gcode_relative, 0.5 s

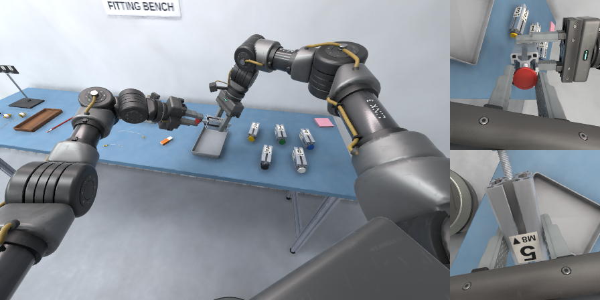R 660 -267 980, 8 44 -89, 100 2 9, 40. L 653 -180 1033, 6 -86 -50, -34 -49 80, 29. Camera 125 -36 1397, 65 -31 -69, -43 -90 0

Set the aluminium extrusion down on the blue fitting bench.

T1 G91 G1 X0.0 Y0.0 Z0.0 A0.0 B0.0 C0.0 S0.3
T2 G91 G1 X0.5 Y-1.5 Z-1.5 A7.6 B-30.0 C-20.2 S42.7
